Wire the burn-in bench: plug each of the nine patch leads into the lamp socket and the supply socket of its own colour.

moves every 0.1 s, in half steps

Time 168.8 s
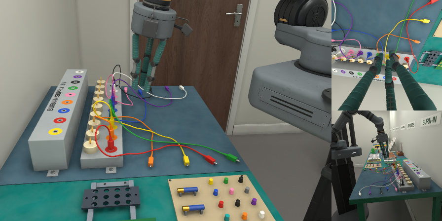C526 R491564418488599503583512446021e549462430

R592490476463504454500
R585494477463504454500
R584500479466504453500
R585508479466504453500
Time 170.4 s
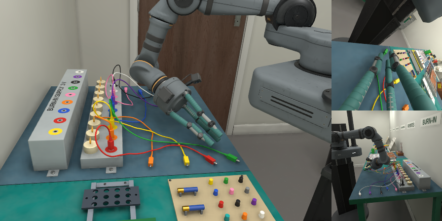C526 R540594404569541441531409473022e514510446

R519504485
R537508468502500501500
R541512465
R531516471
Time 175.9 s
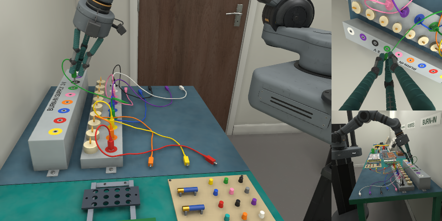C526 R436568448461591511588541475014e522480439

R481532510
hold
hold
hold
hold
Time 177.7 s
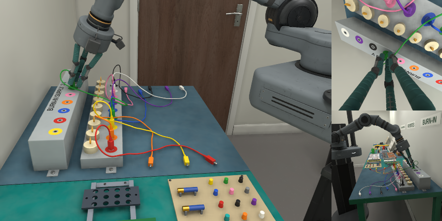C526 R435576449458590513587544477014e520487440

hold
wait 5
R502512501
R502502501
R502500501
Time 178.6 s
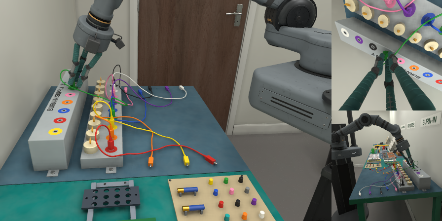C526 R435576449459590512587543476014e520487440

hold
R503500499
hold
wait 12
R503500499500500500510
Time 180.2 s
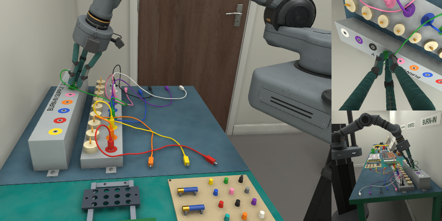C526 R435576449459590512587543476014e520487440

R503500499500500500507
hold
hold
hold
hold
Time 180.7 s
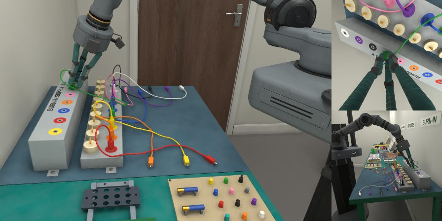C526 R435576449459590512587543476017e520487440

R500498500
hold
R503492499
R516460495
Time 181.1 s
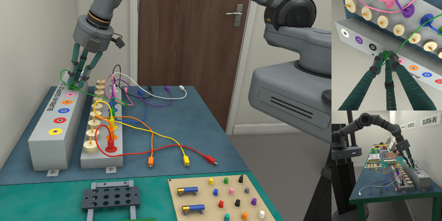C526 R435575448459591512587542476021e520486440

R536424492503498499500
R557404494513488498500
R573406502522476496500
R592432526536464492500
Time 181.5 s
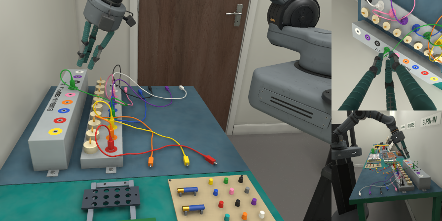C526 R446557447459589516589544488021e533472438

R610462549544458489500
R615480561549454485500
R615488565551452481500
R610494562552450478500
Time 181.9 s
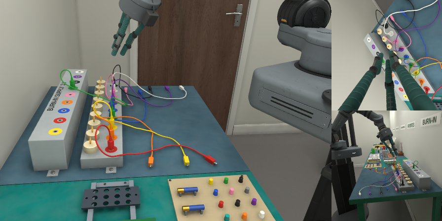C526 R470551459458585533589532532021e553461440

R604498560553452476500
R602500560555454473500e565488496
R598502558554454470500
R598506558553456467500
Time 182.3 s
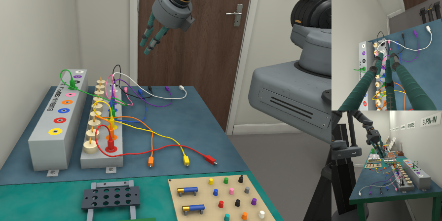C526 R492551471458576550574496568021e568457439

R595510557552460466500
R592520557551462464500
R591530559552462462500
R586546559553464460500
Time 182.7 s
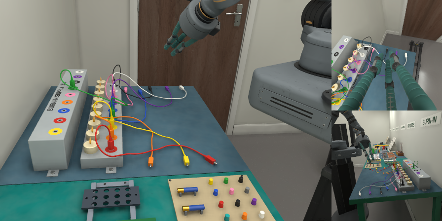C526 R512555483459564565544452576021e574458439

R581562556552466457500e465556493
R566580551550470456500
R555598545547472457500
R535608537541476461500
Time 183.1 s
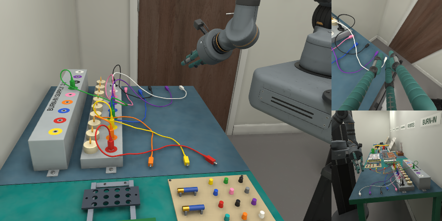C526 R527571494461551577507418557021e561475438

R521608529536482467500e423646500
R509592518526488476500
R503572511516492483500
R497540505
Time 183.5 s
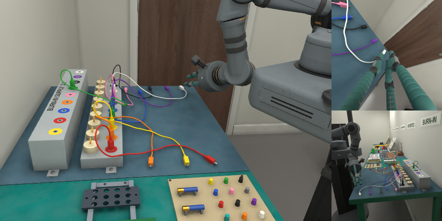C526 R530591499461542582485409539021e548502437

R497514501
hold
R500498500500500500500
hold
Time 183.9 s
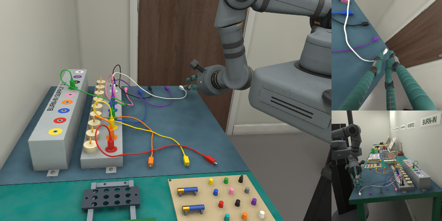C526 R530593499461542582484409539021e547504438

hold
R487504525501502498500
R477508549
R475514552499500497500
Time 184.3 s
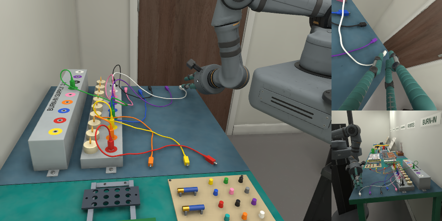C526 R527594504463542583483409538021e547504443

R480518542
R489522526
R493524512500500500500
R497516505
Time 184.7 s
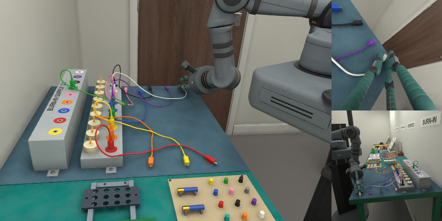C526 R524598511463542583483409539021e546508450

hold
hold
R500502500500500500478
R500504500
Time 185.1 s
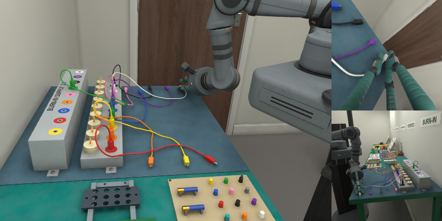C526 R524599511463542583483409539021e546509450

hold
hold
hold
hold
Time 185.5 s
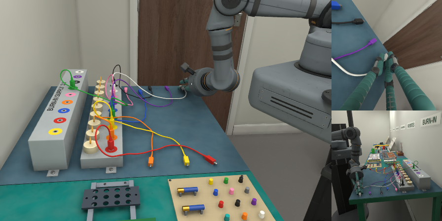C526 R524599511463542583483409539014e546509450

hold
hold
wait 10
R500464491493506505500
R499424484483512511500
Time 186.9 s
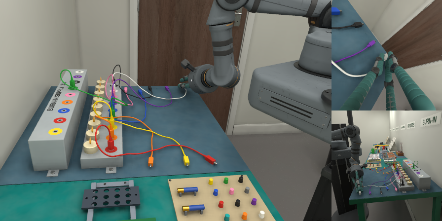C526 R524594510464545582486411542014e546506449

R496398478475520518500e546360486
R485390476468528522500
R467392473464534526500
R447402472461536531500
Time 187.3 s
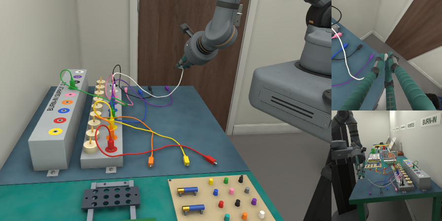C526 R519572504471558576512423563014e556476447

R428416473459540535500
R416432474459542535500
R405448475459544535500
R401462477461544536500
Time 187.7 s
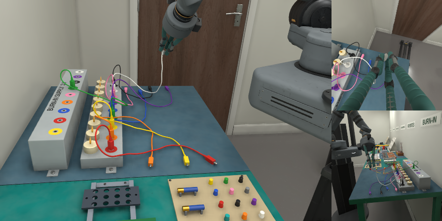C526 R501558499477573564550452572014e559461448

R400476479462544534500
R404484481462546534500
R403492483462546534500
R404498485462546534500e452528518
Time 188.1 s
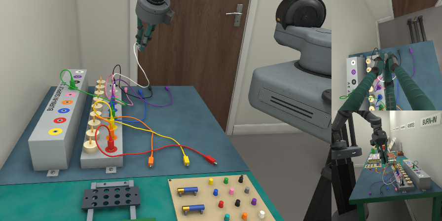C526 R480555495478584550581487558014e548462450

R403502487462546534500
R403502487463546532500
R398506487461546531500
R395510485459546530500
